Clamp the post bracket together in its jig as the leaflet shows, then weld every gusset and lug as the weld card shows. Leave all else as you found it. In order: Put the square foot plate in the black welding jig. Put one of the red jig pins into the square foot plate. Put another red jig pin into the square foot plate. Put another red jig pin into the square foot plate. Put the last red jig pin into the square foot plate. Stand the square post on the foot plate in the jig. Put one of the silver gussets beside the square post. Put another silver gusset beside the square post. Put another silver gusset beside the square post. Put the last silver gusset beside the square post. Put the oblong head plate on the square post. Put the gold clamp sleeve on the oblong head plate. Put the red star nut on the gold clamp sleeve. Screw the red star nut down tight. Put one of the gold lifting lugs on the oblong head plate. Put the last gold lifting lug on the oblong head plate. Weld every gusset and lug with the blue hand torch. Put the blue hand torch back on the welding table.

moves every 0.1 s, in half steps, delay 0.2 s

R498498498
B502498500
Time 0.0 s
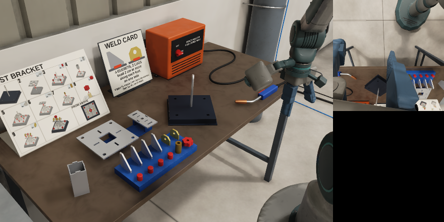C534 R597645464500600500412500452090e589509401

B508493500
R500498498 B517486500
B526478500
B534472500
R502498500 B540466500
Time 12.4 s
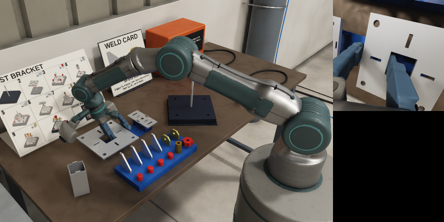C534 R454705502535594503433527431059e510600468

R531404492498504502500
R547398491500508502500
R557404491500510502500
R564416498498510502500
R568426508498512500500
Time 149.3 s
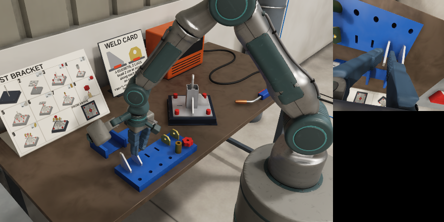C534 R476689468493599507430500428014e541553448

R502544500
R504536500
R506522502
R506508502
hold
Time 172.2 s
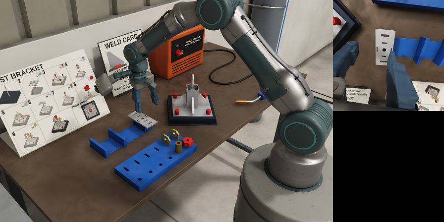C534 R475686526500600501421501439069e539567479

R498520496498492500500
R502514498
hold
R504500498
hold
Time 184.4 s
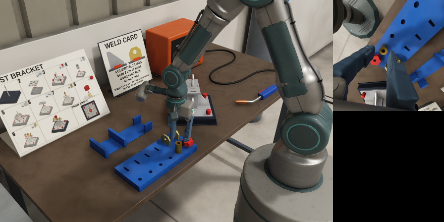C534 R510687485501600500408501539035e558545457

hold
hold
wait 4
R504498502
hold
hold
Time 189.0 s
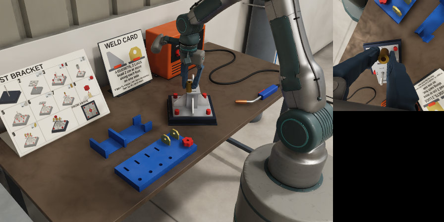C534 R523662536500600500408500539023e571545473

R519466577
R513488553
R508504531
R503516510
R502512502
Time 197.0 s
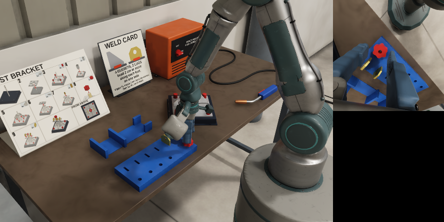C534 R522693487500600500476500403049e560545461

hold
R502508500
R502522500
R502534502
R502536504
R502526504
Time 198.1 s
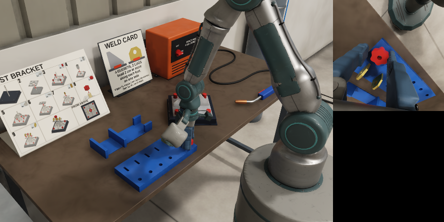C534 R522701489500600500476500403049e554550466

R502498500500500500460
R502498500500500500460
R504498498500500500460
R502498498502500500490
R502498498502500500490
R502498500500500502490
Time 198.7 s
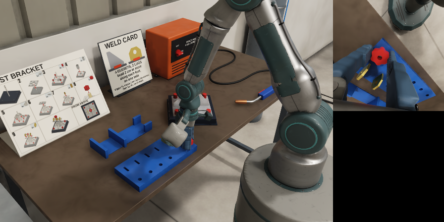C534 R522701489500600500476500403040e554550466

hold
hold
hold
R502498498
hold
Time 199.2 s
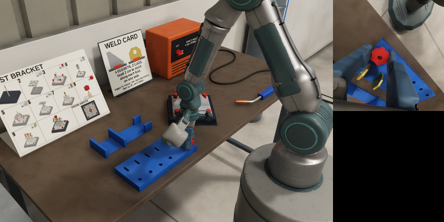C534 R522701489500600500476500403040e554550466

hold
R502488500
R502476502500498500500
R505458514500488500500
R508446533500476500500
R515438557500458500500
R518438575500442498500
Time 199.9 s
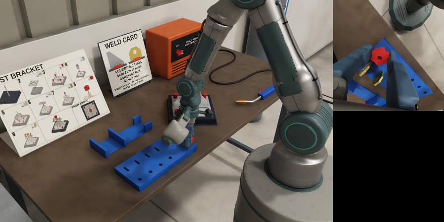C534 R522697490500600500479500402040e557547464

R519438589502432498500
R520440595502428498500
R520442597502426498500
R520442597502426498500
R520442597502426498500
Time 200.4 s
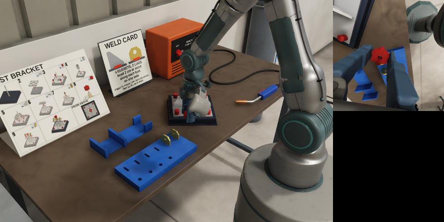C534 R526681509499600499530500405040e568543466

R522442598502424498500
R520442597502424500500
R520442597502426500500
R520442595504426500500
R518446593504428500500
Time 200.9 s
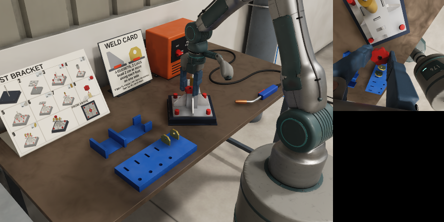C534 R531668532500600499580499440040e573544472

R517456583502436500500
R514470567502448500500
R509492545502464500500
R507510522502480500500
R502516506
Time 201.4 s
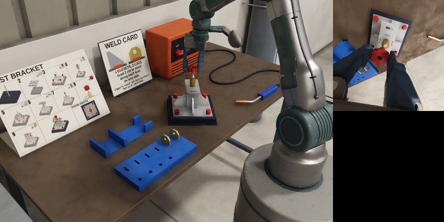C534 R535655557499600499600501502040e575548481

R500512500502498500500
R500506498
hold
hold
hold
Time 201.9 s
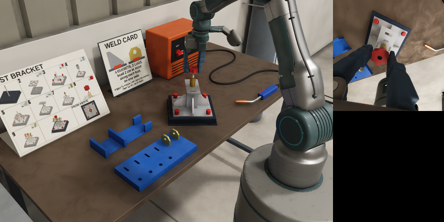C534 R536658561500600500599500512040e574550484

hold
hold
hold
R500496496
hold
hold
R500498498
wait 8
R502502498502500500500
R504508498
R504512498
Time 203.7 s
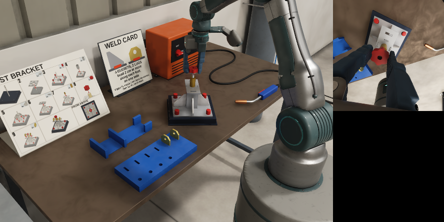C534 R536658560500600500599500512040e574550484

R502512500
R500510498
R500508498
hold
hold
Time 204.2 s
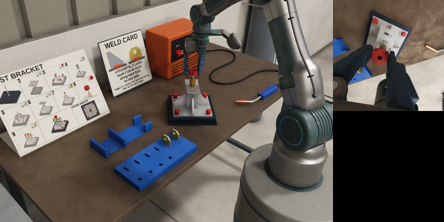C534 R536661561500600501599500512040e574551485

hold
R500500492502532500500
R501500486502566500500
R497500482500594500500
R493500480498608502500
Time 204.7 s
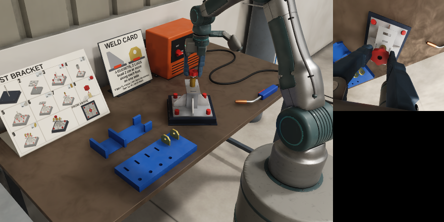C534 R537662560500600502600501497040e574551485

R489500481500616502500
R487500483500616502500
R483500487500616504500
R481500491500618504500
R480500495502618504500
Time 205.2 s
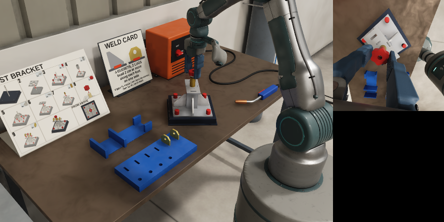C534 R535662556502600502560501420040e573549482

R480500499502618504500
R482500503502618504500
R484500507504618504500
R485500511504618504500
R489500513504618502500
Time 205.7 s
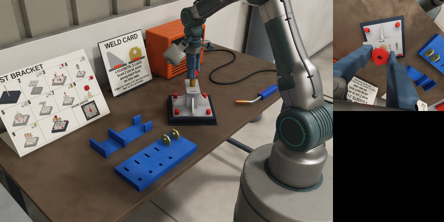C534 R530662556503600500458502409040e570551483

R493500516502618502500
R497500518504618502500
R501500518504618502500
R505500518504618502500
R509500517502620502500
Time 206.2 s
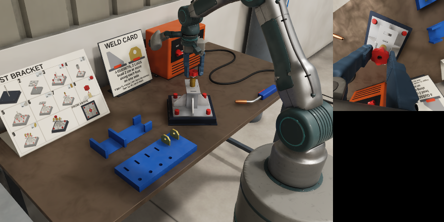C534 R527662560502600499400502503040e568554487

R513500513502620502500
R517500511504618500500
R520498507504618500500
R520498503504618500500
R520498499502614500500
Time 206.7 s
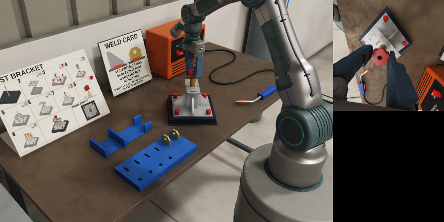C534 R529662565501600499455501590040e569555489

R516498495502592500500
R512498495502566500500
R506498494502534498500
hold
hold
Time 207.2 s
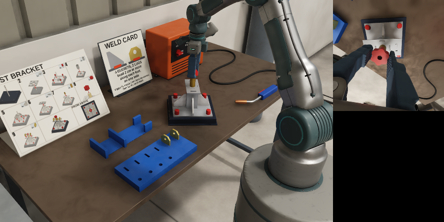C534 R533662565499600500535501594040e571554489

hold
R502498498502500498512
R502498500
R504498502
R502498504502494500500
R496498506500468500500
R488498503500438500500
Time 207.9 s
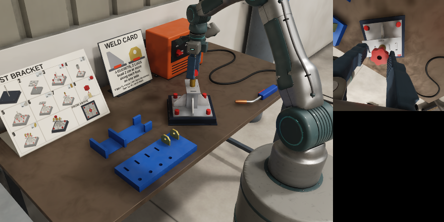C534 R534662565500600500537500593052e571554489

R482498501500408498500
R478498497500390500500
R477498491500384500500
R479498487500382500500
R483496481500382500500
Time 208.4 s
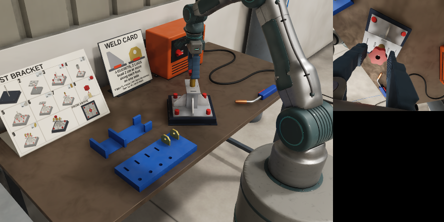C534 R531662566501600500487500599052e569556490

R485498479500382500500
R491498475498382500500
R496498474498382500500
R502496474498382500500
R508496474498382500500
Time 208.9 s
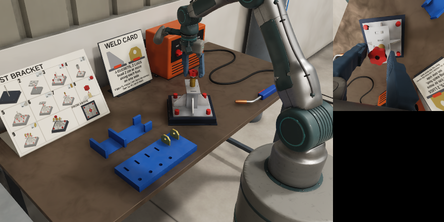C534 R526662562502600500403502526052e567555488

R511498477498382500500
R515498479498382500500
R521498481498382500500
R525498485498384498500
R527498492500384498500
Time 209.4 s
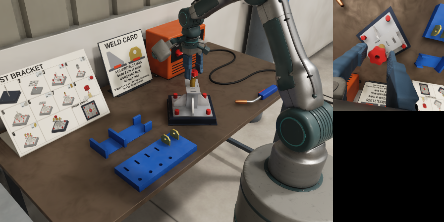C534 R527662556501600501432502427052e569551483

R524496497500382498500
R526496502498382498500
R526498506498382498500
R523498511498382498500
R517498515500382498500
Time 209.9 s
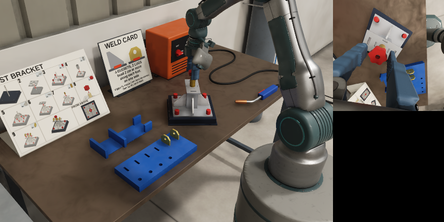C534 R533662554500600502531502405052e573549481

R513498519500382498500
R511498521500386498500
R505496518500408498500
R501498512500436500500
R498496504502466500500
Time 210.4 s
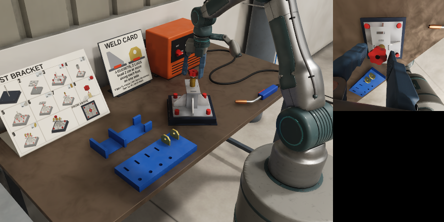C534 R537662558500600501596501472052e574550484

R494498500502490500460
R494498498502500500460
R496498498500502500460
R500498498500500500460
R500496496500500500490
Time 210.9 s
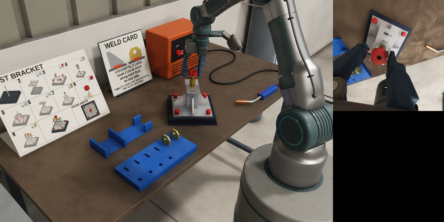C534 R537662561500600501599500512052e574551485

R502496498500500500490
R502496496500500500490
hold
R500498496500506500500
R500498492500532500500
R499498486500562500500
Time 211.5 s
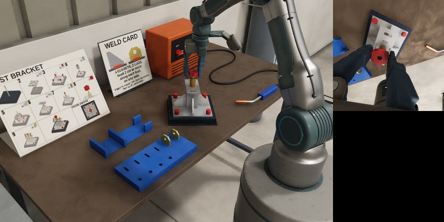C534 R536662561500600501599500512040e574551485

R497498482500590502500
R493498480500608502500
R489498481500616502500
R487498483500618502500
R483498487500618502500
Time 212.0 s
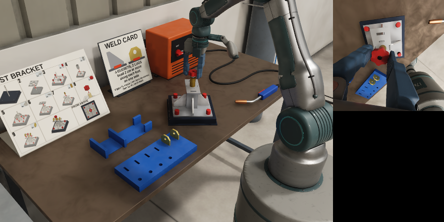C534 R536662558501600502588500452040e573550483

R483498491502618504500
R480498495502616504500
R480498499502616504500
R482498503502618504500
R484498507504618504500
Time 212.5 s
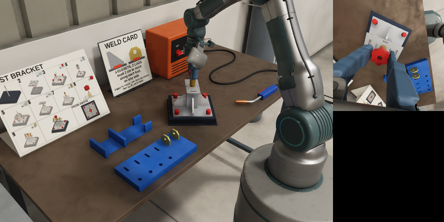C534 R532662555502600501500501400040e571550483

R485498511504618502500
R489498513504618502500
R493498516504618502500
R497498518504618502500
R501498518504618500500
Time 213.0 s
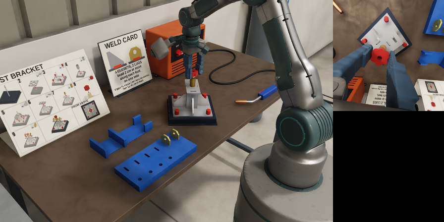C534 R527663558502600499412502452040e568553485

R505498516504618500500
R509498515504618500500
R513498513502618500500
R517496511502618500500
R520496507502618500500
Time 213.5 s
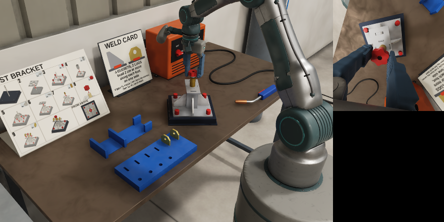C534 R527663563501600499416501554039e568555489

R520496503502618500500
R520496499502614500500
R516496495502592498500
R512496495502564498500
R506496494502534498500
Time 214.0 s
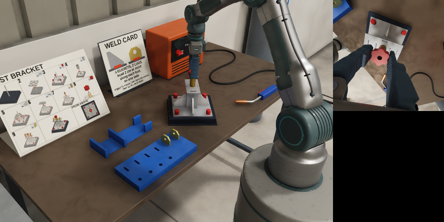C534 R532663565499600499507501600039e571555489

hold
hold
hold
R502496498502498498512
R502496500
R504496502
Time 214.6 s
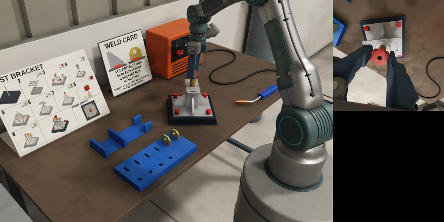C534 R533663565499600499537501593039e572554489

R502498504502494500500
R496498506500470500500
R488498503500438498500
R480498499500408498500
R476498495500390500500
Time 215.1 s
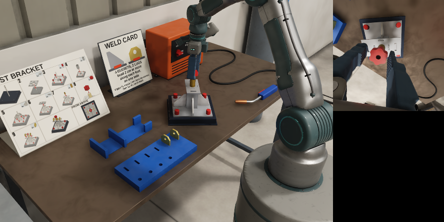C534 R533662566500600500529500596052e571555490

R479498491500384500500
R481498487500382500500
R483498483500382500500
R485498479498382500500
R491498475498382500500
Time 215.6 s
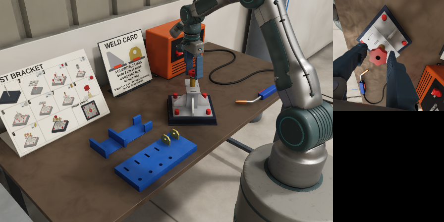C534 R528663565501600500438501579052e568556490

R496498474498382500500
R502496474498382500500
R506496474498382500500
R511498477498382500500
R517498477498382500500
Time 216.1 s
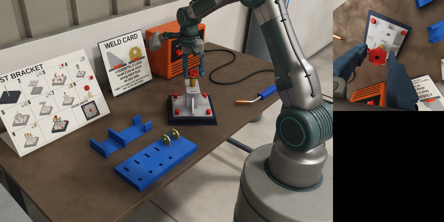C534 R526663559502600501402502483052e567554486

R521498481498382500500
R523496487498384500500
R524498493498384498500
R526498496500382498500
R526498502500382498500
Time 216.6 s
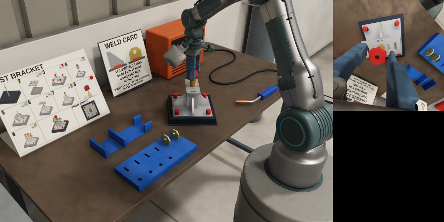C534 R529663554501600502468502405052e571550482

R526496506500382498500
R523496511498382498500
R519498515500382498500
R513498521500382498500
R509498521500386498500
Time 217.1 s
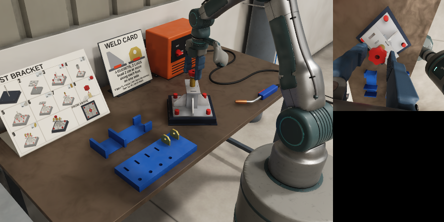C534 R536663555500600501568501427052e574549482

R505498516500408498500
R503498510502436498500
R498496504502466500500
R494496500500490500460
R494498498500500500460
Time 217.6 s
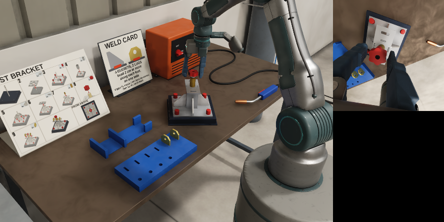C534 R538663560500600500600500502052e574551485

R496498498502502500460
R500498498502500500460
R502498498500500500490
R502498498500500500490
R502498498500500500490
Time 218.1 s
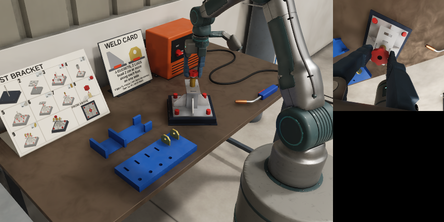C534 R537663561500600501599500512040e574551485

hold
R500498496500506500500
R500498492500532500500
R499498488500562500500
R497498484500590500500
R493498482500608502500
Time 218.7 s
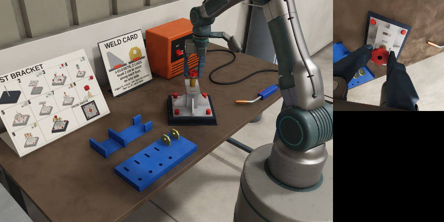C534 R537663560500600501600500496039e573551485

R489498481500616502500
R487498483500618502500
R485498487500618504500
R483498491502618504500
R482498495502618504500
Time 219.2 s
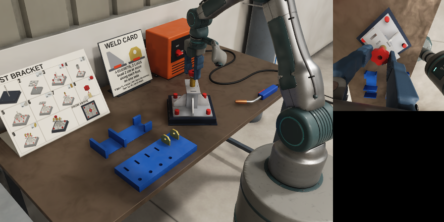C534 R534663556502600502551501414039e573550483

R482498499502618504500
R482498503502618504500
R484498507502618504500
R487498511504618502500
R489498513504618502500
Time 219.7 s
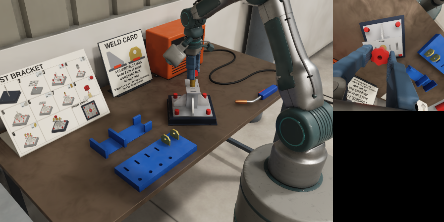C534 R529663556502600500449501414039e570551483

R493498516504618502500
R497498516504618502500
R501498516504618500500
R505498516504618500500
R509498515504620500500
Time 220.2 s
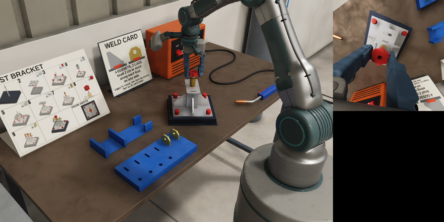C534 R527663560501600499400501504039e568554487

R513498513502620500500
R515498509502618500500
R518498505502618500500
R520498501502618500500
R520498497502614500500
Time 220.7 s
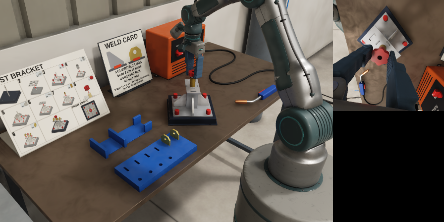C534 R529663564500600499446501584039e569555490

R516498495502592498500
R510498495502564498500
R506496494502534498500
hold
hold
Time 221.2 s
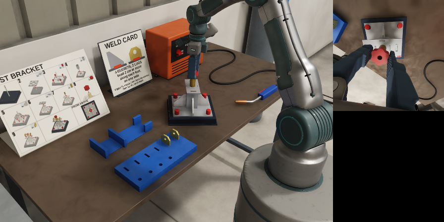C534 R533663565499600499535501594039e571554489

hold
R500496498502498498512
R502496500
R502496502
R502498504502494500500
R496498504502470500500
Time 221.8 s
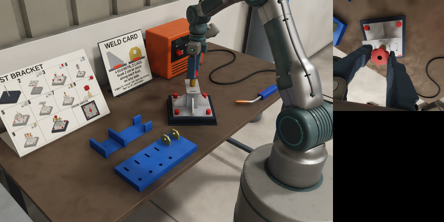C534 R533663565500600499536501593040e571554489

R490498503500438500500
R482498501500408500500
R476498497500390500500
R477498491500384500500
R479498487500382500500
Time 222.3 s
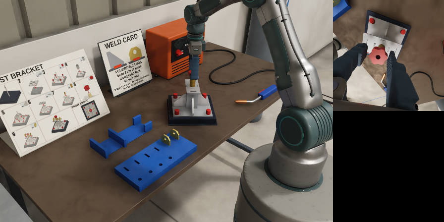C534 R532663566500600499497501600052e570556490

R483498483500382500500
R485496479500382500500
R491496475500382500500
R496498474498382500500
R502498472498382500500
